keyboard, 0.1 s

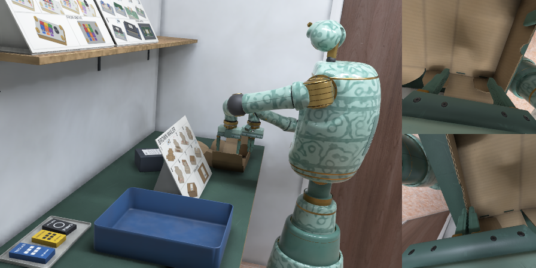R 305 611 1923, -2 100 0, -97 -2 24, 3. L 180 591 1816, 0 100 0, 96 0 -27, 88. Base. Camera 1499, 2 27 96, 100 -8 0

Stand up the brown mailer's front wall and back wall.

R> d1 f2 s2 x3 L> a23 r7 s5 x3
